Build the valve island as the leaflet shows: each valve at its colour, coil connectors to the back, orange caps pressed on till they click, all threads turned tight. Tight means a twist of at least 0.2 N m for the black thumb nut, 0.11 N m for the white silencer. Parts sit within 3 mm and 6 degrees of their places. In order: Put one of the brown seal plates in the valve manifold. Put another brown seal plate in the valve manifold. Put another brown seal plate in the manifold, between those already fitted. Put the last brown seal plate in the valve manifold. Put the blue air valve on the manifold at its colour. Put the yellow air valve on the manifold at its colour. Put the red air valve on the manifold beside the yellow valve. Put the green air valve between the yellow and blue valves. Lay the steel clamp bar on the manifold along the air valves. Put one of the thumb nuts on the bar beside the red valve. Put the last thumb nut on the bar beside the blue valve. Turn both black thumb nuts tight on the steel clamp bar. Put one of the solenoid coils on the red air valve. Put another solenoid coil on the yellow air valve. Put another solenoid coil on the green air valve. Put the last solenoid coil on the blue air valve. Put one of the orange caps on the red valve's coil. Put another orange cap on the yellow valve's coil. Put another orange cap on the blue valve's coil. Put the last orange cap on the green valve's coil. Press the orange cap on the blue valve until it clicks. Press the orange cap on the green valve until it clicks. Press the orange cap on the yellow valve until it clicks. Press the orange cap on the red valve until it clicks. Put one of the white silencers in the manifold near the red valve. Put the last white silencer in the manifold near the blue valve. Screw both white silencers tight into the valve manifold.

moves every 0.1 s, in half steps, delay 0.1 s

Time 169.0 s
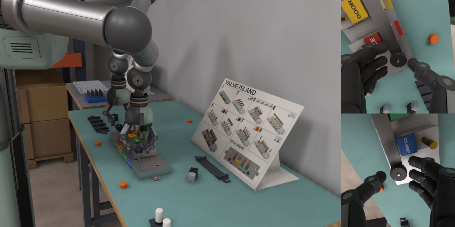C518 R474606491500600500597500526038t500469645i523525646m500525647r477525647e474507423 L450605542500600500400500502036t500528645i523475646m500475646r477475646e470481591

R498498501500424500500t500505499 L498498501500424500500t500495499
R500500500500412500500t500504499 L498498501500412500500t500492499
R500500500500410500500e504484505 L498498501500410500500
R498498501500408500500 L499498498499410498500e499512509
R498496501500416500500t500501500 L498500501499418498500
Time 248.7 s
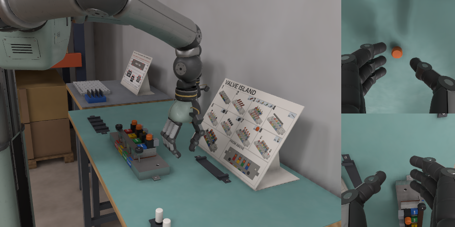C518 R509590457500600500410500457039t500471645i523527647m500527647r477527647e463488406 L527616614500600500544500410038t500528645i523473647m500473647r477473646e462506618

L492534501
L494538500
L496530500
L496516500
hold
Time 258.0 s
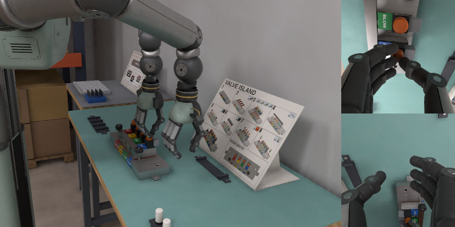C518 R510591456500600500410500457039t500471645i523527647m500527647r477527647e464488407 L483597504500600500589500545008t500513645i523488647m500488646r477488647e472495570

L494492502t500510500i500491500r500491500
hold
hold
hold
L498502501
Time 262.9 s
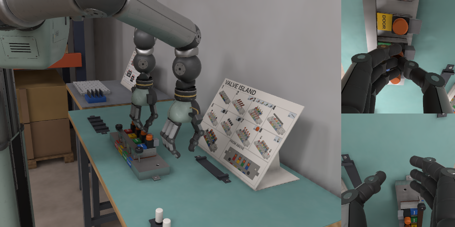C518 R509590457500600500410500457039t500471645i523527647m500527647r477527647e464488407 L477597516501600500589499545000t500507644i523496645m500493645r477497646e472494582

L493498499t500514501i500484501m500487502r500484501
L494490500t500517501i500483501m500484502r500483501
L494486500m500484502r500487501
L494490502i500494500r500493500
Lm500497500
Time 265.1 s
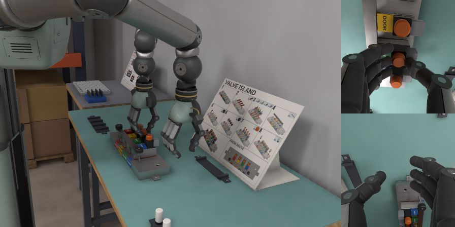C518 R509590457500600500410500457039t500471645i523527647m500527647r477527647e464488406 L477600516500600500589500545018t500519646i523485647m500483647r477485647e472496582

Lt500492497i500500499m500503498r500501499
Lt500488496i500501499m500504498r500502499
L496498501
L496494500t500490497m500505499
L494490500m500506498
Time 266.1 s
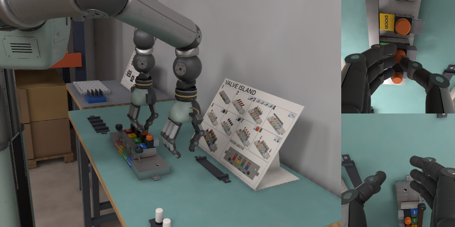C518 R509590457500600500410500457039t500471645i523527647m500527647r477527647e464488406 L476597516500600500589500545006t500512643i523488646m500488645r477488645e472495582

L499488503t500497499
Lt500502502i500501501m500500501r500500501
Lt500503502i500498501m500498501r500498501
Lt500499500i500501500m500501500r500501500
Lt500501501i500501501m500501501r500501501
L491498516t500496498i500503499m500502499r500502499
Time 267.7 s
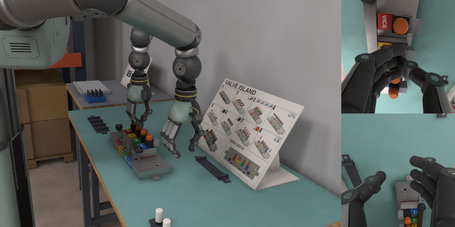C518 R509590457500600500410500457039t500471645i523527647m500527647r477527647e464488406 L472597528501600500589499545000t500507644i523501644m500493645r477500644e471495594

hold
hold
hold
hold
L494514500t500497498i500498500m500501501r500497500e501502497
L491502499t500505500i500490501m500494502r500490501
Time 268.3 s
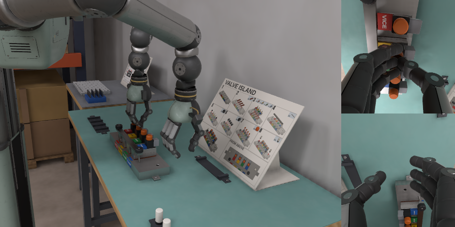C518 R509590457500600500410500457039t500471645i523527647m500527647r477527647e464488407 L472597528501600500589499545000t500507645i523497646m500493645r477497646e471495593

L491492499t500514501i500484501m500488502r500484501
L494486500t500517501i500484501m500488501r500484501
L494486502i500487500m500486500r500487500
Lm500492500r500493500
hold
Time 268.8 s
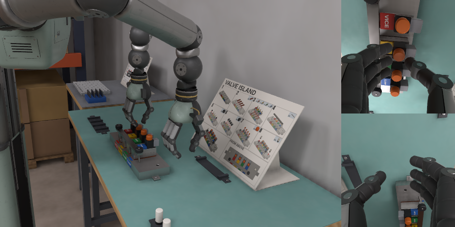C518 R509590456500600500410500457039t500471645i523527647m500527647r477527647e464488406 L471595527500600500589500545023t500522645i523480647m500481646r477480647e471493593

hold
hold
L498502501
L498510501
L496518501
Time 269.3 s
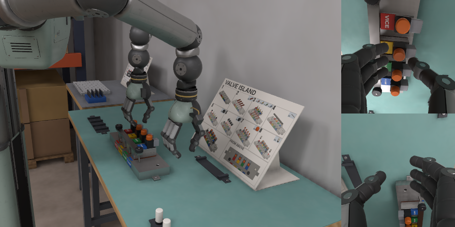C518 R509590457500600500410500457039t500471645i523527647m500527647r477527647e464487406 L471596527500600500589500545031t500525645i523477646m500477646r477477647e471493593

L496518501
L497516503
L499510503
hold
hold
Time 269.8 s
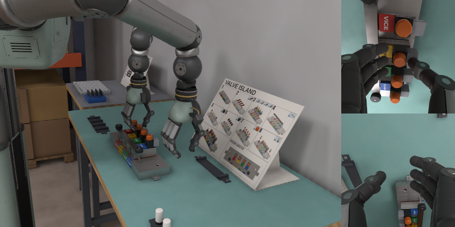C518 R509590457500600500410500457039t500471645i523527647m500527647r477527647e464487406 L471600527500600500589500545031t500525645i523477646m500477646r477477647e471496593

hold
Lt500495499i500503500m500503500r500504500
Lt500492499i500506500m500507500r500507500
Lt500489500i500510500m500510500r500510500
Lt500495500i500510500m500507500r500505500
Lt500501500i500505500m500505500r500505500
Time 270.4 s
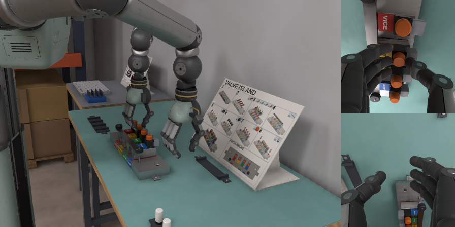C518 R509590457500600500410500457039t500471645i523527647m500527647r477527647e464487406 L471600527500600500589500545018t500519646i523484647m500483647r477484647e471496593

Lt500497499i500499500m500501500r500501500
Lt500493498i500500499m500502499r500502500
Lt500489497i500502499m500504499r500503499
L496498501t500489496m500504498
L496496501m500505498
L494492500t500491497r500501499
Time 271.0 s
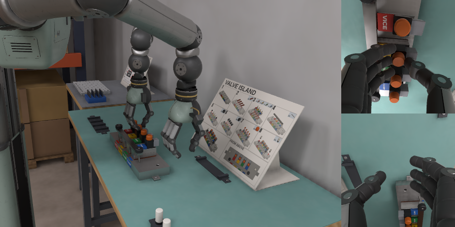C518 R509590457500600500410500457039t500471645i523527647m500527647r477527647e464487406 L471600527500600500589500545017t500518645i523488646m500483647r477489646e471496593

L494488500t500492497m500506498
L494486500
L494486502t500495498m500503499r500499500
L497486503t500497499m500501500
L499484503t500498500i500501500r500501500
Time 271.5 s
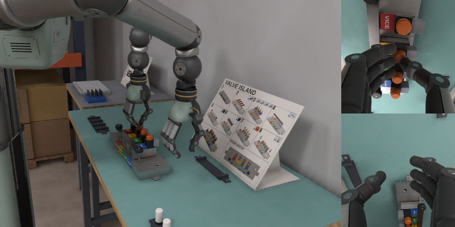C518 R509590456500600500410500457039t500471645i523527647m500527647r477527647e464487406 L471597527500600500589500545006t500511643i523488646m500488645r477489645e471494593

L498486501t500503502i500499501m500499501r500499501
Lt500504502i500498501m500498501r500498501
Lt500500501i500501500m500501500r500499500
Lt500501501i500500501m500500501r500500501
L499498503i500500501m500499500r500500501
Lt500497499i500502500m500502500r500502500
Lt500499500i500501500m500501500r500501500
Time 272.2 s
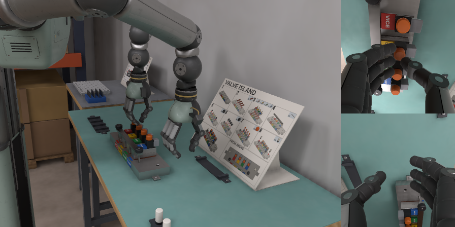C518 R509590457500600500410500457039t500471645i523527647m500527647r477527647e464487406 L471595527500600500589500545008t500513645i523488647m500487646r477488647e471492594

Lt500497499i500503499m500502499r500502499
Lt500501501i500501500m500501500r500500501
Lm500499500r500500501
L490500519t500498501i500503500m500503501r500503500
L479500545t500495500i500505500m500504500r500506499
L474500558i500505500m500505500r500506499
L474500553t500495500i500504500m500505500
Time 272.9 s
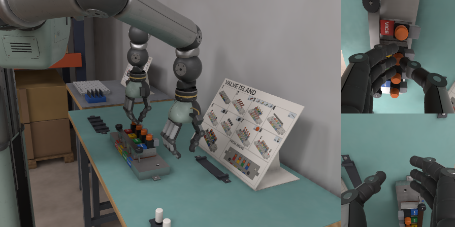C518 R509590456500600500410500457039t500471645i523527647m500527647r477527647e464487406 L469595532500600500589500545002t500510645i523492647m500491647r477492647e470492598

L483504537t500493497i500503498m500504499r500503499
L493510514t500484492i500508496m500509496r500508497
L496518501t500483491i500508496m500510495r500508496
L497522499t500491496i500503499m500507497r500503499
L498524501t500501500i500496502m500504499r500496502
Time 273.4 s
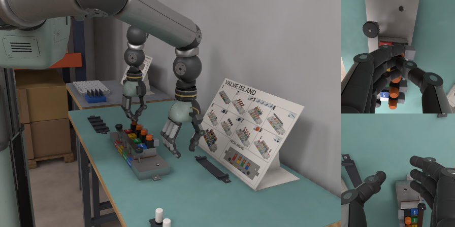C518 R509590457500600500410500457039t500471645i523527647m500527647r477527647e464487406 L466597539500600500589500545000t500504643i523501644m500492647r477501644e468494605

L498526501t500491495i500500501m500509497r500500501
L498528501t500482490i500506497m500514496r500506497
Lt500479487i500509495m500516495r500509495
hold
Lt500481488
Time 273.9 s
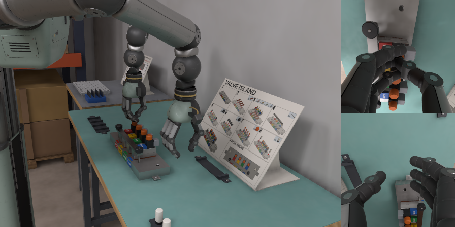C518 R509590457500600500410500457039t500471645i523527647m500527647r477527647e464488407 L466597539501600500590500545000t500502642i523505642m500491645r477505642e468495605

Lt500481489i500501500m500513497r500501500
L496518501t500486492i500497502r500497502
L494504500t500501499i500485505m500501501r500485505
L493494499t500518503i500473506m500489502r500473506
L493488499t500519503i500478504m500487502r500478504
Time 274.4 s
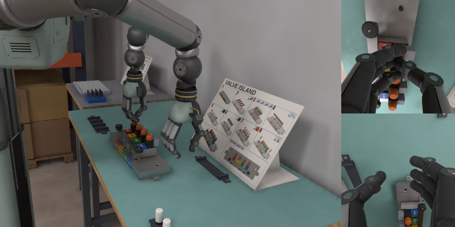C518 R509590457500600500410500457039t500471645i523527647m500527647r477527647e464488407 L466597539500600500589500545000t500504642i523499643m500491645r477499644e468494605

L494486500t500519503i500482502m500487501r500482502
Lt500512501
hold
hold
hold
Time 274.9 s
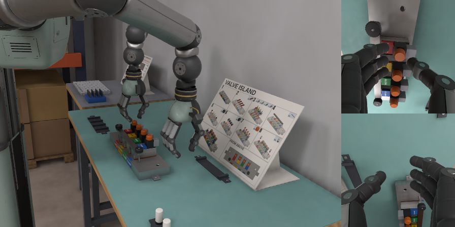C518 R509590457500600500410500457039t500471645i523527647m500527647r477527647e464487406 L465595539500600500589500545030t500524645i523477647m500477647r477477647e468493605

hold
L498506501
L496514501
L496518501e501510493
L498518501e502506495
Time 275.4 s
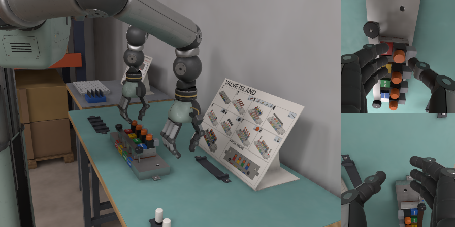C518 R509590457500600500410500457039t500471645i523527647m500527647r477527647e464487406 L465598539500600500589500545031t500525645i523477647m500476647r477477647e468494605

L498512501
L497506503
hold
hold
L498498501
hold
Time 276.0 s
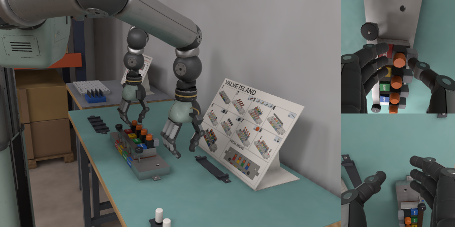C518 R509590457500600500410500457039t500471645i523527647m500527647r477527647e464487406 L465600539500600500589500545031t500525645i523477647m500476647r477477647e468495604

hold
L497500499
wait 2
Lr500501500
Lt500496500i500504500m500504500r500505500
Lt500493500i500507500m500507500r500508500
Lt500490500i500510500m500510500r500510500
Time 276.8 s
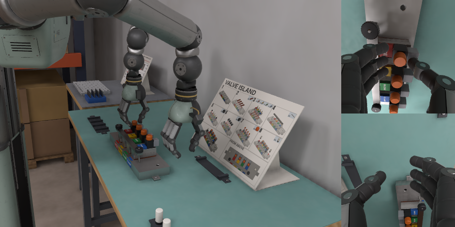C518 R509590457500600500410500457039t500471645i523527647m500527647r477527647e464487406 L465600539500600500589500545030t500525645i523477647m500477647r477478647e468496604

Lt500493500i500505500m500505500r500506500
Lt500501500i500505500m500505500r500505500
Lt500497498i500501499m500501499r500501499
Lt500493498i500502499m500503499r500502499
Lt500489497i500502499m500503499r500503499
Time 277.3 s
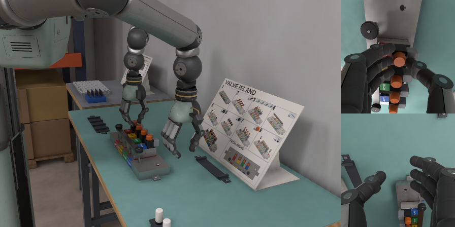C518 R509590457500600500410500457039t500471645i523527647m500527647r477527647e464487406 L465600539500600500589500545019t500521645i523487646m500484647r477488647e468495604

L496498501t500490497
L496494501m500504498r500502499
L494490500t500492497m500505498
L494488500i500502499m500506498
L496486500t500492497
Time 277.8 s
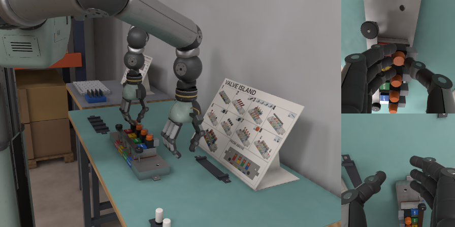C518 R509590457500600500410500457039t500471645i523527647m500527647r477527647e464487406 L466599539500600500589500545015t500518645i523488646m500485646r477491645e468495604

L496486501t500495499i500500501m500502500
L497484503t500497499
L499484503t500498499i500501500m500501500r500501500
L498488501t500497499i500502499
L498494501t500501502i500500501m500501501r500498501
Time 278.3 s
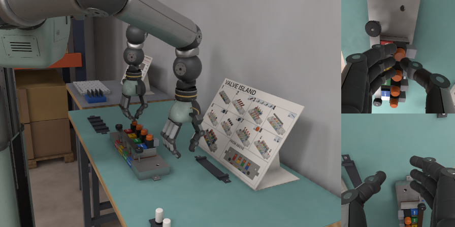C518 R509590457500600500410500457039t500471645i523527647m500527647r477527647e464487406 L465595539500600500589500545006t500512643i523489646m500489646r477491645e468493605

Lt500502502i500500501m500499501r500498501
Lt500499500i500502500m500501500r500501500
Rt500501500i500499500m500499500r500499500 Lt500500501i500501500m500501500r500499501
R494500491500498500500t500502500m500498500 L498486505t500502501i500498500m500498500r500497501
R490506476500496500500 L501468513t500509502i500491501m500492501r500491501
R483514453500492500500i500499500 L510466537t500514500i500486500m500486500r500486500
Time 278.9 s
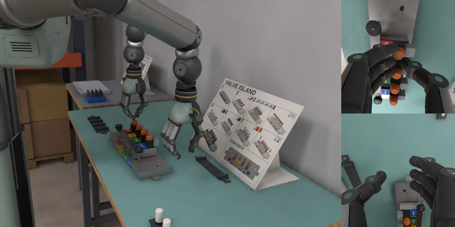C518 R509591455500600500410500456036t500472645i523526647m500526647r477526647e463487406 L465593539500600500589500545007t500513645i523489647m500488646r477488647e467491605

R477520432500490500500 L523478568t500514500i500486500m500487500r500487500
R472524414500488500500 L533490594r500491500
R471526406499484498500 L539496607
R470528404499484498500 L538500612e445492584
R469530400500484500500 L539502614e445492572
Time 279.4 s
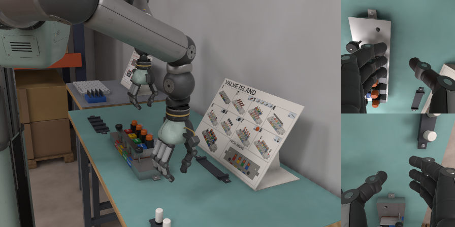C518 R503597433500600500416500446035t500473645i523526647m500525647r477526647e452491394 L474589561500600500589500545036t500528645i523474647m500474647r477474647e458488624

R470528404500484500500 L539500609e447496562
R472524410500486500500e453520469 L540500611e448500558
R480518428499490498500e463520478 L540500611e455502544
R484516448497492499500e474520484 L538502612e460500535
R491508471e489514494 L539502609
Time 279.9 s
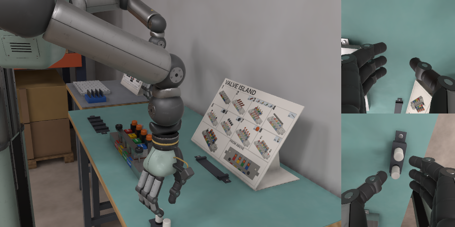C518 R497605409500600500423500436035t500473645i523525647m500525647r477526647e437496383 L486589592500600500589500545037t500528645i523473647m500474647r477474647e443486642

R494502490 L536502602500500500500
R497498499500500500500 L529500583
L520500561
L512498534
L503498514
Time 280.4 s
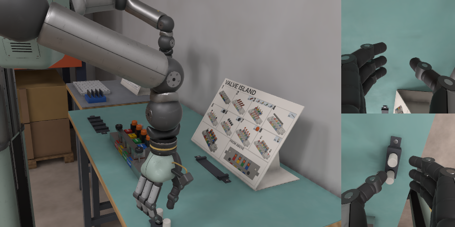C518 R496605407500600500424500435035t500473645i523525647m500525647r477526647e435498382 L494590614500600499589500545037t500528645i523473647m500474647r477474647e436487648

hold
hold
R511512500
R522528502
R516536502
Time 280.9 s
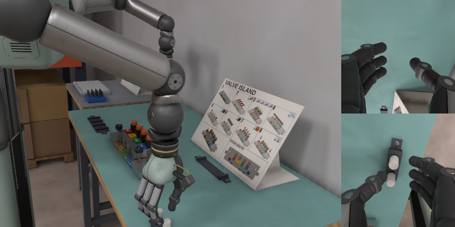C518 R498607407500600500424500435035t500473645i523525647m500525647r477526647e436498383 L494590615500600500589500545037t500528645i523473647m500474647r477474647e436487648

R504534500
R497518499
hold
R496498501
hold
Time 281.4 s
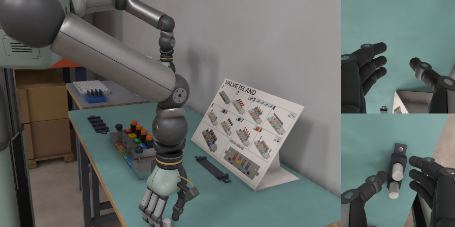C518 R499613407500600500424500435035t500473645i523525647m500525647r477526647e440500385 L494590615500600500589500545037t500528645i523473647m500474647r477474647e435487648

L498500501
R498498501
Rt500504500i500496500m500496500r500496500
Rt500508500i500493500m500492500r500493500
Rt500511500i500490500m500489500r500490500
